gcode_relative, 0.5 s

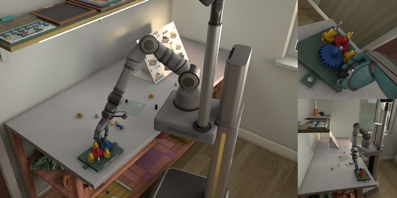R 403 307 35, 2 2 -100, 33 94 2, 24, tips 12 21 105, 20 58 105, 5 58 106. Base. Camera -271 1338 1110, 31 -76 -57, -92 -38 0

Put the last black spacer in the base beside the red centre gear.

G91 G1 X0.3 Y-0.1 Z23.8 A0.0 B0.0 C0.0 S26.3
